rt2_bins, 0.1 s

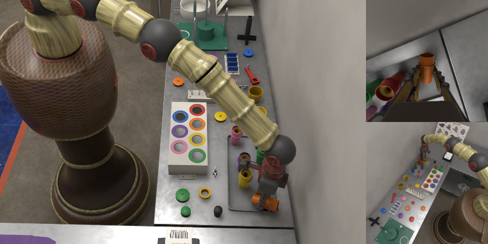R 716 -443 36, 0 0 -100, -34 -94 0, 34. Camera 474 -974 1093, -1 62 -78, 100 1 0

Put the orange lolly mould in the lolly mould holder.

0 128 129 128 129 128 128 200
